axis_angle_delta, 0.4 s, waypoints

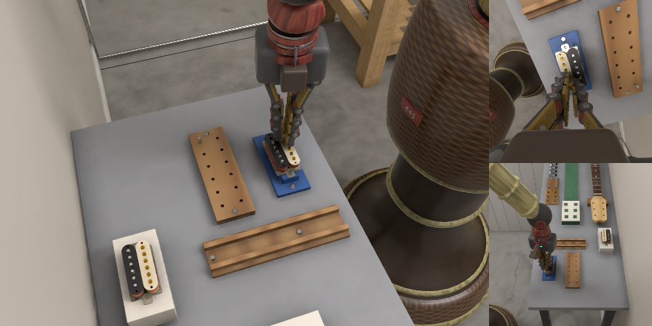R 497 30 63, -1 0 -100, 94 -35 0, 3. Camera 751 464 644, -24 -55 -80, -92 40 0

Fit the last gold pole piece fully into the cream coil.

rotation: 0.46 0.03 0.89 0.6; gripper: 1.8
